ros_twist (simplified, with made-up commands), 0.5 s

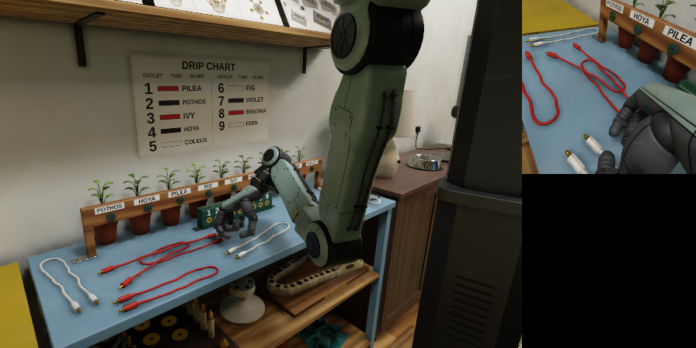R 452 -83 812, -27 33 -90, 92 36 -15, 13, tips 22 34 128, 23 79 131, 8 53 89, -14 48 80. Base. Camera -109 573 1263, 56 -78 -28, -81 -59 1

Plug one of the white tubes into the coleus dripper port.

twist: {linear: {x: -0.006, y: 0.046, z: -0.072}, angular: {x: 0.01, y: -0.04, z: 0.22}}
gripper: {position: 0.014}
thumb: {thumb_x: 0.000, thumb_y: 0.000, thumb_z: 0.000}
index: {index_x: 0.000, index_y: 0.000, index_z: 0.000}
middle: {middle_x: 0.000, middle_y: 0.000, middle_z: 0.000}
ring: {ring_x: 0.000, ring_y: 0.000, ring_z: 0.000}
cmd_vel: {linear: {x: 0.000, y: 0.000}, angular: {z: 0.000}}
